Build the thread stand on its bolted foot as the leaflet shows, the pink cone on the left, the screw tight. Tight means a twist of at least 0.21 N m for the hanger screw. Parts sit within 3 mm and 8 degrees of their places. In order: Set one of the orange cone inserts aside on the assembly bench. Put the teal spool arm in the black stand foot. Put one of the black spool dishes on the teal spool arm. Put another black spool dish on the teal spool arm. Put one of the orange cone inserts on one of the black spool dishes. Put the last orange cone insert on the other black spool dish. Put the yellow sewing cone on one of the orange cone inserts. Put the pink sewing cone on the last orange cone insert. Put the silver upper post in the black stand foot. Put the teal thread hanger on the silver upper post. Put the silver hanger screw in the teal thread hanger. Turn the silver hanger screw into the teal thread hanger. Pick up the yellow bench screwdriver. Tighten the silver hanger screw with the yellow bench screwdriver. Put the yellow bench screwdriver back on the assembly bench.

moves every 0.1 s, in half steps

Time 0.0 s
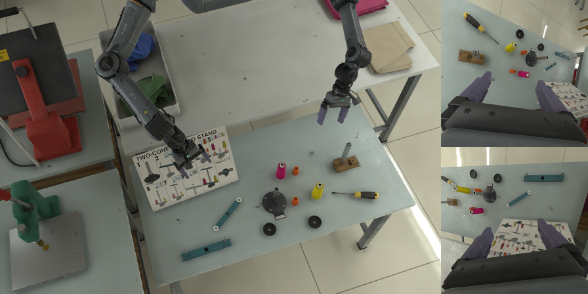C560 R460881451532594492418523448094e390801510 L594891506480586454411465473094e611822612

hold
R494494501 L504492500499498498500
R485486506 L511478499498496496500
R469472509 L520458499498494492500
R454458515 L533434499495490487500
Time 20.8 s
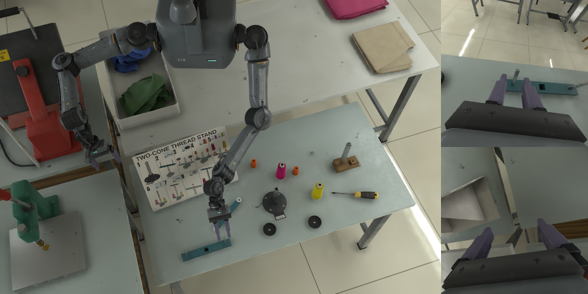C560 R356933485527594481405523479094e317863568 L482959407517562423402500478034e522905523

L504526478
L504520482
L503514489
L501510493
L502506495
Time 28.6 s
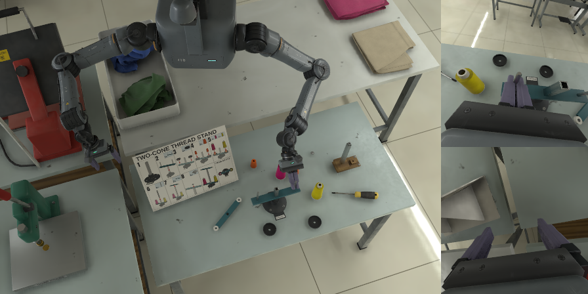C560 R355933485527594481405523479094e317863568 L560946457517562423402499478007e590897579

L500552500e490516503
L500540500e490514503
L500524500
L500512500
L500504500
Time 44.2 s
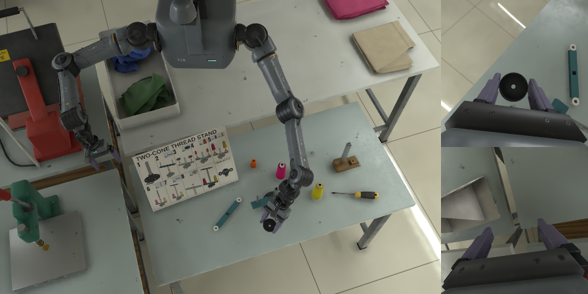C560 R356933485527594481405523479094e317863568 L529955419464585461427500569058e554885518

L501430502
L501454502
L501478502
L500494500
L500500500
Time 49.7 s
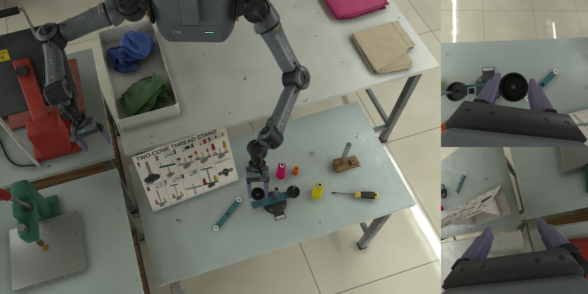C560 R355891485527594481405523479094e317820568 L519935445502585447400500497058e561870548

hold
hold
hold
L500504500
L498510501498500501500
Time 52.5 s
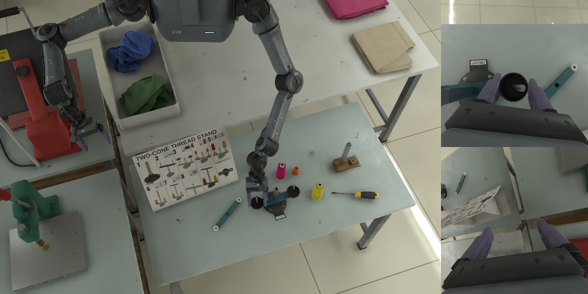C560 R355891485527594481405523479094e317820568 L518959444500584445400498497058e554873547

hold
hold
hold
hold
L501494502
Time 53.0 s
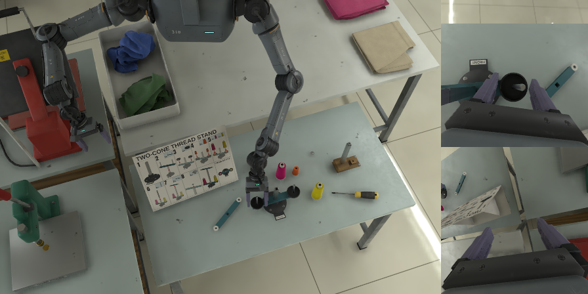C560 R355891485527594481405523479094e317820568 L518959445501584445400498497066e554873547

L501484506
L500466513
L498446521
L498442535497500499500e538496534
L497456551e539498545
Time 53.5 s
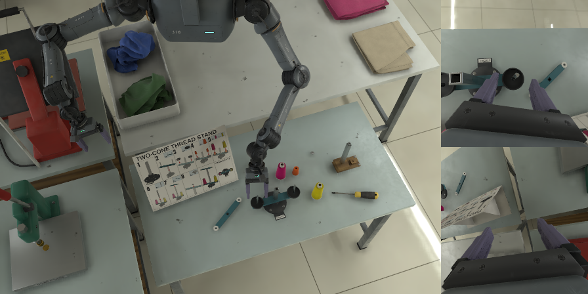C560 R356891485527594481405523479094e317820568 L518947451501583444400499497066e562872553

L498480571496500500480
L498504584493500499500
L499520595491500500500
L499526599491500500500
L500528601490500498500
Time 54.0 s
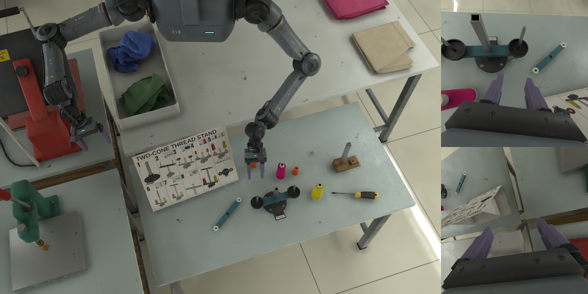C560 R356891485527594481405523479094e317820568 L518950476501579439400499497046e574869567

L499528599490500498500
L498528596490500498500
L499526590491500500500e505504545
L500522574493500499500
L500516552495500498500
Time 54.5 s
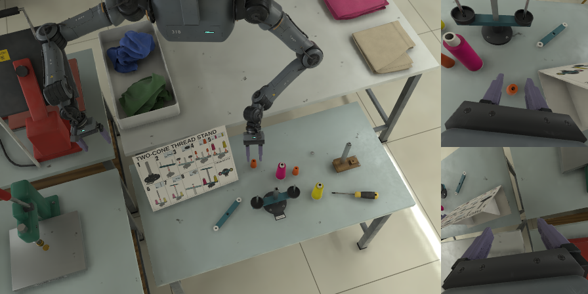C560 R356891485527594481405523479094e317820568 L517956500502574433400500497046e578868579

L498508526
L500504509
hold
hold
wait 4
L499498498
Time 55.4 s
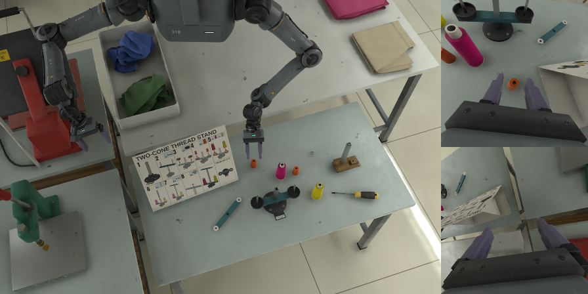C560 R355891485527594481405523479094e317820568 L517957502502574432400500497046e577869581

hold
hold
hold
L499510498498500501500
L500520496
L499528494
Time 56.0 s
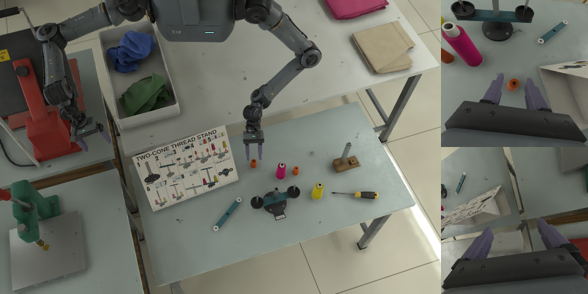C560 R355891485527594481405523479094e317820568 L517959502502573432400499497046e576870580

L498534492499500498500
L498532492
L499526494
L502518495
L500510496
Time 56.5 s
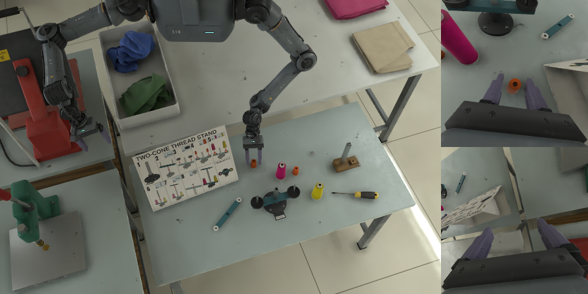C560 R356891485527594481405523479094e317820568 L517967500502573431400500497046e572873579

L499504498
hold
L500500500500500500474
hold
L500500500
hold
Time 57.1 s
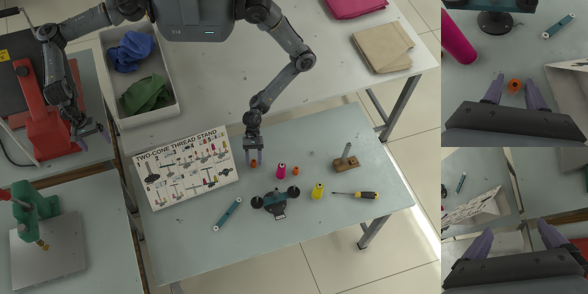C560 R355891485527594481405523479094e317820568 L517967499502573432400500497039e571874579

hold
hold
hold
hold
L500492500500500500504
L501482497
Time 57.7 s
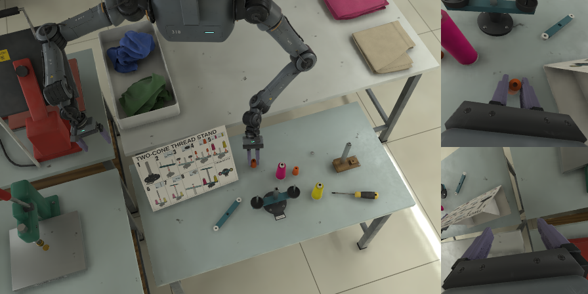C560 R355891485527594481405523479094e317820568 L517966499502573432400500497027e572873579

L501470484
L501456468
L503446445
L504442428
L501440419
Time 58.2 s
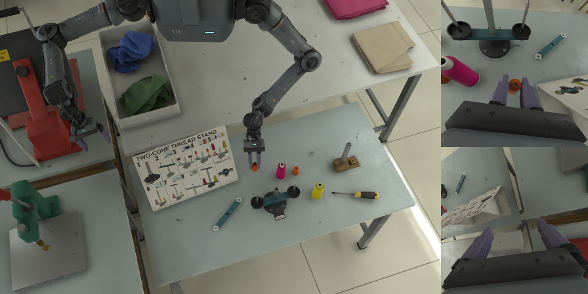C560 R356891485527594481405523479094e317820568 L518953486502573432400500497027e576869575

L502438416
L503438415501500502500
L503440415
L503442413
L502446411
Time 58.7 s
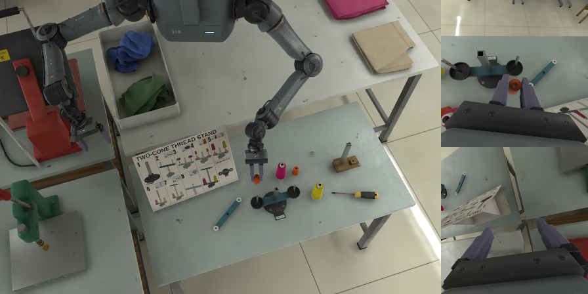C560 R355891485527594481405523479094e317820568 L518936462502573432400500497027e575867565

L503458413
L501470419
L497484438
L498494461e476508479
L500500482
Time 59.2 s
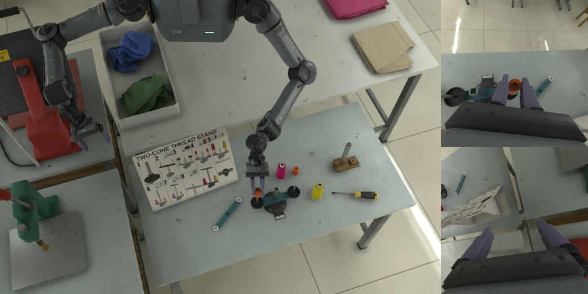C560 R355891485527594481405523479094e317820568 L518931445502573432400500497027e568868554

hold
hold
L500500500
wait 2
L500504500
L500508500
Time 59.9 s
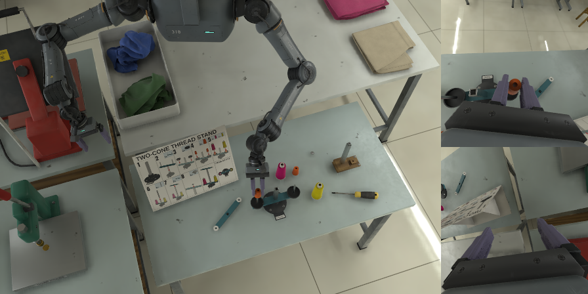C560 R356891485527594481405523479094e317820568 L519931445502573432400500497027e568869554

L500514500499500498500
L500518500
L500522500
L500526500
L500538500
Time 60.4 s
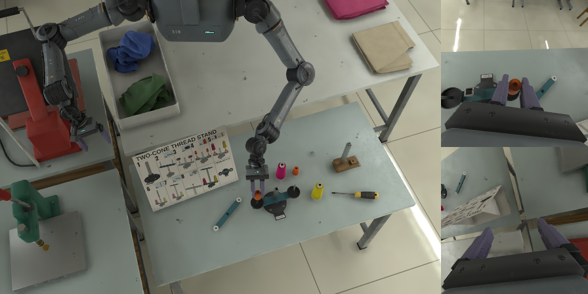C560 R355891485527594481405523479094e317820568 L519936445502573431400500497027e566869554

L498548501
L499554503
L501556502
L500548500
L500536500
